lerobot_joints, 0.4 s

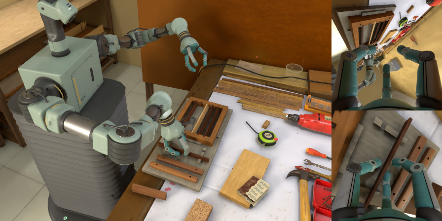R joints 92 19 -102 111 -149 102 -17, 517 -46 38, 42 -7 -91, -15 -99 1, 28, tips 0 -22 146, 19 11 146, -19 11 147. L joints 16 68 8 106 -96 80 25, 490 373 190, 56 -66 -50, 80 59 12, 52, tips 0 34 147, 29 -17 147, -29 -17 146. Torso joints 263. Base. Camera 668 -801 911, -21 73 -65, 96 27 -1
{"right_j1.pos": 91.6, "right_j2.pos": 18.5, "right_j3.pos": -102.4, "right_j4.pos": 110.8, "right_j5.pos": -149.4, "right_j6.pos": 101.7, "right_j7.pos": -17.0, "right_grip.pos": 19, "right_thumb_x.pos": 0.0, "right_thumb_y.pos": -22.0, "right_thumb_z.pos": 146.3, "right_index_x.pos": 18.6, "right_index_y.pos": 10.9, "right_index_z.pos": 146.5, "right_middle_x.pos": -18.8, "right_middle_y.pos": 10.9, "right_middle_z.pos": 146.6, "left_j1.pos": 15.6, "left_j2.pos": 67.8, "left_j3.pos": 7.8, "left_j4.pos": 106.2, "left_j5.pos": -95.6, "left_j6.pos": 79.9, "left_j7.pos": 25.2, "left_grip.pos": 36, "left_thumb_x.pos": 0.0, "left_thumb_y.pos": 34.0, "left_thumb_z.pos": 146.8, "left_index_x.pos": 29.2, "left_index_y.pos": -17.2, "left_index_z.pos": 146.6, "left_middle_x.pos": -29.0, "left_middle_y.pos": -17.3, "left_middle_z.pos": 146.3, "t1.pos": 263.2, "forward.pos": 0.0, "left.pos": 0.0, "turn_left.pos": 0.0}

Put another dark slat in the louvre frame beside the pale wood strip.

{"right_j1.pos": 91.5, "right_j2.pos": 18.4, "right_j3.pos": -102.4, "right_j4.pos": 110.8, "right_j5.pos": -149.4, "right_j6.pos": 101.6, "right_j7.pos": -16.9, "right_grip.pos": 11, "right_thumb_x.pos": 0.0, "right_thumb_y.pos": -16.1, "right_thumb_z.pos": 146.3, "right_index_x.pos": 13.4, "right_index_y.pos": 7.7, "right_index_z.pos": 146.5, "right_middle_x.pos": -13.3, "right_middle_y.pos": 7.1, "right_middle_z.pos": 146.6, "left_j1.pos": 15.6, "left_j2.pos": 67.8, "left_j3.pos": 7.8, "left_j4.pos": 106.1, "left_j5.pos": -95.6, "left_j6.pos": 79.9, "left_j7.pos": 25.2, "left_grip.pos": 36, "left_thumb_x.pos": 0.0, "left_thumb_y.pos": 34.1, "left_thumb_z.pos": 146.7, "left_index_x.pos": 29.4, "left_index_y.pos": -17.2, "left_index_z.pos": 146.5, "left_middle_x.pos": -28.3, "left_middle_y.pos": -16.7, "left_middle_z.pos": 147.0, "t1.pos": 263.2, "forward.pos": 0.0, "left.pos": -0.1, "turn_left.pos": 0.0}
